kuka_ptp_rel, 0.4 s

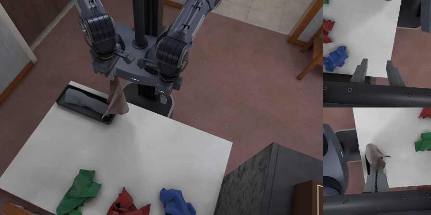R joints -54 36 -9 66 -8 93 -43, 391 85 1247, 0 0 -100, 100 -1 0, 2. L joints -30 2 -27 89 -19 90 -87, 385 294 1238, 0 0 -100, -100 0 0, 38. Torso joints 588. Base. Camera 799 403 1940, -45 -13 -88, -36 93 5

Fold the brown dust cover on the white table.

R: GRIP(0.3)
L: PTP_REL {A1 2.11, A2 -0.06, A3 -1.38, A4 -5.40, A5 -0.05, A6 3.97, A7 -5.07}
